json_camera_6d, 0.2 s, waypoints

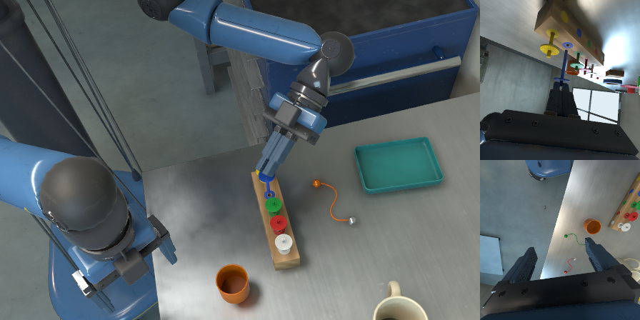R -141 160 711, 10 57 82, 76 -57 30, 94. L 47 13 904, -49 87 8, 77 48 -43, 5. Base. Camera 1728, -10 -57 -82
{"right": {"position": [-0.141, 0.160, 0.711], "rotation": [-0.640, -0.592, 0.490, 0.762, -0.573, 0.303], "gripper": 0.094}, "left": {"position": [0.047, 0.013, 0.904], "rotation": [0.413, 0.148, 0.899, 0.765, 0.479, -0.430], "gripper": 0.005}, "base": [0.000, 0.000, 0.000]}

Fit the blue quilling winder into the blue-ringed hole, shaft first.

{"right": {"position": [-0.141, 0.160, 0.711], "rotation": [-0.640, -0.591, 0.491, 0.762, -0.573, 0.303], "gripper": 0.094}, "left": {"position": [0.048, 0.015, 0.908], "rotation": [0.413, 0.147, 0.899, 0.766, 0.479, -0.430], "gripper": 0.000}, "base": [0.000, 0.000, 0.000]}
